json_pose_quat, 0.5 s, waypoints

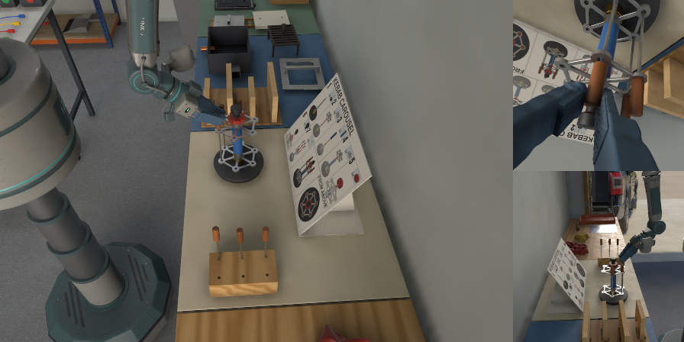R 555 -102 233, 71 -13 -69, 20 98 2, 14. Base. Camera 281 -894 944, 29 59 -75, 90 -44 1
{"arm": {"position": [0.555, -0.102, 0.233], "rotation": [0.393, 0.096, 0.914, -0.032], "gripper": 0.014}, "base": [0.000, 0.000, 0.000]}

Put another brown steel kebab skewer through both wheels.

{"arm": {"position": [0.555, -0.101, 0.225], "rotation": [0.391, 0.097, 0.915, -0.032], "gripper": 0.000}, "base": [0.000, 0.001, 0.000]}
